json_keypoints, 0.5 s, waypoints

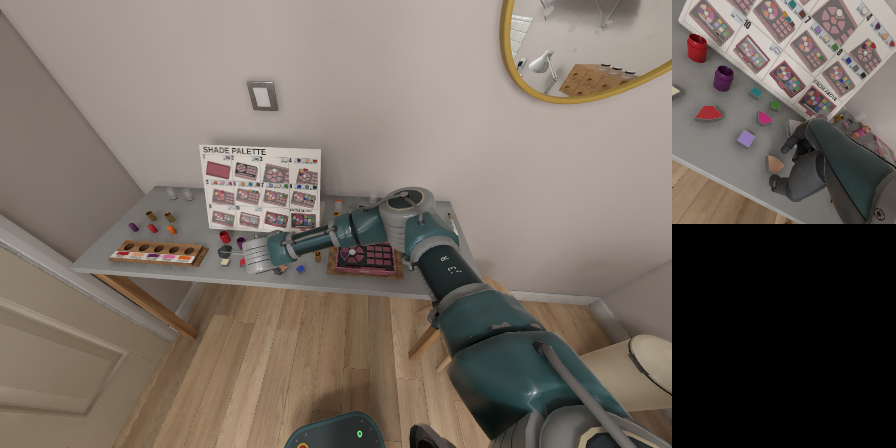R 558 62 30, -1 1 -100, 95 -31 -1, 21, tips 15 21 125, 15 72 125, 7 44 74, -10 41 66, -21 39 59. Base. Camera 133 -19 630, 68 -15 -72, -22 -98 0
{"arm": {"points": [558.2, 61.0, 149.6, 537.8, 69.0, 29.8, 577.2, 56.0, 29.4], "thumb": [15.1, 21.4, 124.5], "index": [15.1, 71.9, 125.5], "middle": [6.6, 43.7, 74.1], "ring": [-9.5, 40.6, 65.7], "little": [-21.4, 39.2, 59.3]}, "base": [0.0, 0.0, 0.000]}

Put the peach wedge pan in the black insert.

{"arm": {"points": [556.7, 61.8, 130.7, 537.3, 69.7, 10.7, 576.8, 56.7, 10.7], "thumb": [15.4, 21.8, 124.5], "index": [15.0, 72.0, 125.5], "middle": [6.6, 43.7, 74.2], "ring": [-9.5, 40.6, 65.8], "little": [-21.2, 39.2, 59.4]}}
